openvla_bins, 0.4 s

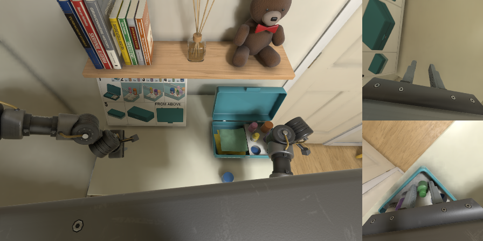R 432 136 817, -1 50 87, -53 74 -43, 32. L -259 107 783, 0 14 99, 3 99 -14, 32. Base. Head -6 60. Camera 1619, 0 -50 -87

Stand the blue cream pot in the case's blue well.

127 121 115 128 128 128 73 128 128 128 128 128 128 75 128 128 128 128 128
